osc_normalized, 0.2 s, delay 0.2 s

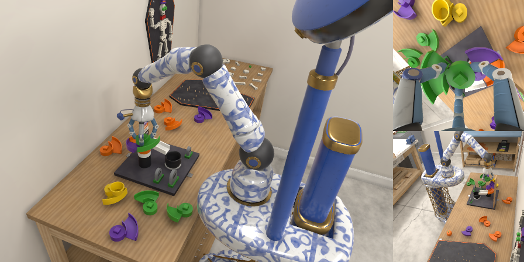R 519 -50 206, -2 16 -99, 42 -89 -15, 52, tips 0 -33 145, 30 17 146, -30 18 146. Base. Camera -30 819 999, 28 -75 -59, -93 -38 5

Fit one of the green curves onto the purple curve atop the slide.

[0.039, -0.066, -0.054, -0.008, 0.005, -0.071, 0.47, 0.000, 0.000, 0.000, 0.000, 0.000, 0.000, 0.000, 0.000, 0.000, 0.000, 0.000, 0.000]
